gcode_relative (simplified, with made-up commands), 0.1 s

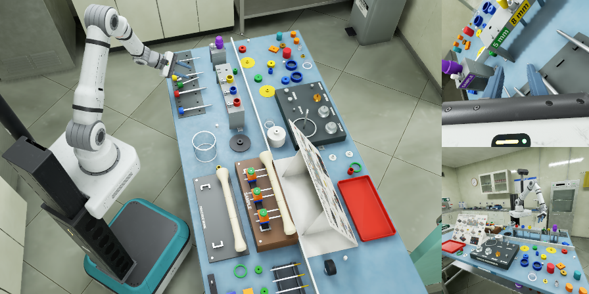R 638 -32 140, 48 -67 -56, -84 -15 -53, 36. Base. Camera -402 -901 1466, 47 32 -82, 50 -86 -5

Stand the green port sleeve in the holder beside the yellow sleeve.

G91 G1 X-1.6 Y5.6 Z-3.7 A-1.9 B1.6 C3.0 S36.1
